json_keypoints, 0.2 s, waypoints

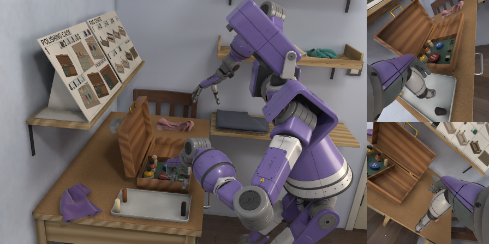R 310 -454 232, 0 0 -100, 100 0 0, 96, tips 15 -12 123, 21 106 124, 4 106 125, -13 107 122. L 405 90 103, 1 0 -100, -65 76 -1, 44, tips 15 -17 124, 23 -77 126, 6 -77 125, -10 -40 66. Base. Camera 367 1209 826, 3 -92 -39, -100 -5 5
{"right": {"points": [310.0, -453.7, 351.6, 252.1, -453.6, 231.6, 368.1, -453.6, 231.7], "thumb": [14.9, -12.0, 123.1], "index": [21.1, 105.6, 124.2], "middle": [3.9, 106.3, 125.3], "ring": [-12.6, 106.7, 121.6]}, "left": {"points": [404.4, 90.9, 223.1, 384.0, 114.9, 102.9, 426.0, 65.9, 103.3], "thumb": [15.3, -17.2, 124.3], "index": [23.4, -76.9, 125.6], "middle": [6.1, -76.6, 125.2], "ring": [-9.8, -40.1, 66.3]}, "base": [0.0, 0.0, 0.000]}

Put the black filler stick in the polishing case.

{"right": {"points": [309.9, -453.5, 351.8, 252.0, -453.5, 231.7, 368.0, -453.6, 231.8]}, "left": {"points": [388.5, 129.2, 221.1, 370.2, 149.9, 100.9, 408.0, 107.4, 101.3], "thumb": [15.3, -20.3, 124.3], "index": [23.4, -71.9, 125.6], "middle": [6.1, -71.6, 125.2], "ring": [-9.9, -40.0, 66.7]}, "base": [0.2, -0.1, 0.000]}
